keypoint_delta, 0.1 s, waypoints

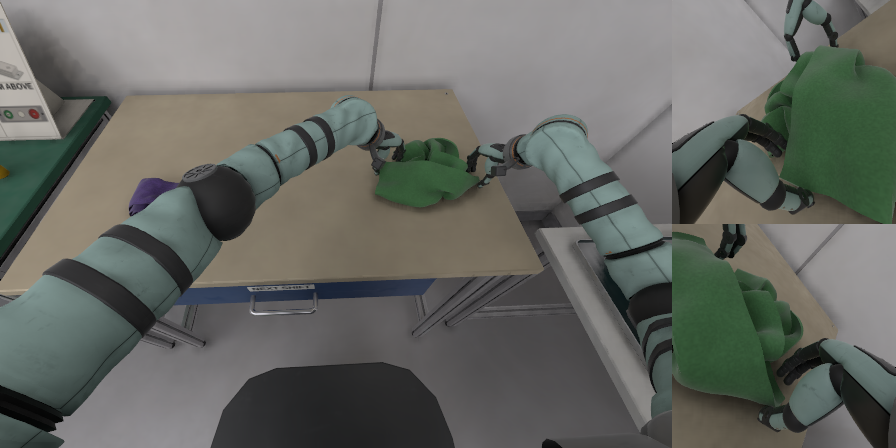R 340 474 455, 0 100 0, -19 0 98, 38, tips 12 14 104, 18 65 105, 4 65 105. L 128 467 486, 8 100 6, -79 10 -61, 52, tips 13 -7 105, 18 -71 105, 3 -71 105. Base. Head -3 49. Camera 630, 0 83 55, 100 -1 0

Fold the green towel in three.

R499508501501500504502500495t500500500i500500500m500501499 L498508500508501505501499500t500500500i500500500m500500500 B500500500 E500501
